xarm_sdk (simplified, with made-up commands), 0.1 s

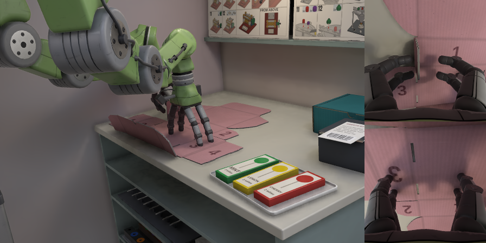R 468 140 895, 1 0 -100, -2 100 0, 126, tips 18 -74 147, 18 74 147, -18 74 147, -18 -74 147. L 527 323 916, 19 -12 -97, 3 -99 13, 46, tips 18 31 131, 18 -31 130, -18 -30 131, -18 31 130. Base. Camera -109 -805 1273, 49 82 -29, 84 -53 -12
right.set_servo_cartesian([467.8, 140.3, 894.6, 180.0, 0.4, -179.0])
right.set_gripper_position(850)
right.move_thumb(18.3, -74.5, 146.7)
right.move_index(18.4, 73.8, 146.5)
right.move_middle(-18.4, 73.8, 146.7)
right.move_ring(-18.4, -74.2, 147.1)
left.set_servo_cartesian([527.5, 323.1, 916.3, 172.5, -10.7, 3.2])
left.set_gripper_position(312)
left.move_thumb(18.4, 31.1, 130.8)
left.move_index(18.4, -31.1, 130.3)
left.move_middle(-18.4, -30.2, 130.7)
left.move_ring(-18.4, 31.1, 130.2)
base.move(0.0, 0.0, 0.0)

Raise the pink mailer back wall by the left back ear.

right.set_servo_cartesian([465.5, 137.7, 879.0, 179.9, 0.0, -178.5])
right.set_gripper_position(792)
right.move_thumb(17.4, -64.1, 150.5)
right.move_index(18.4, 66.1, 149.3)
right.move_middle(-18.4, 71.6, 147.7)
right.move_ring(-18.4, -66.0, 150.2)
left.set_servo_cartesian([526.4, 352.4, 916.3, 178.3, -14.0, 2.5])
left.set_gripper_position(314)
left.move_index(18.4, -30.7, 130.1)
left.move_middle(-18.4, -31.2, 130.7)
left.move_ring(-18.4, 30.8, 130.7)
